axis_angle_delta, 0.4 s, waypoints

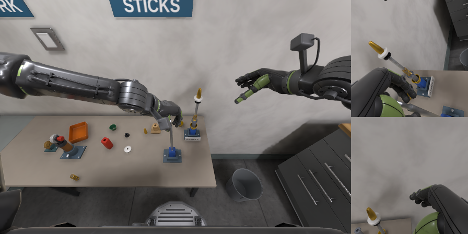R 461 -222 404, 23 63 -74, 94 -34 0, 96, tips 15 -12 123, 21 106 124, 4 106 125, -13 107 122, -28 104 102. L 400 14 276, 0 -1 -100, -66 75 -1, 23, tips 15 -28 125, 24 -66 125, 6 -66 125, -10 -40 66, -21 -39 59. Base. Head 0 49. Camera 101 -1 672, 66 0 -75, 0 -100 0

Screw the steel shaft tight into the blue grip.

right position: 0.0 0.0 0.0
left position: 0.1 -0.1 -0.1; rotation: 0.00 0.02 1.00 42.3; thumb: 0.0 0.1 0.0; index: 0.1 0.0 0.0; middle: 0.0 0.0 0.0; ring: 0.0 0.0 0.0; little: 0.0 0.0 0.0
base: 0.0 0.0 0.0
head: 0.1 0.0
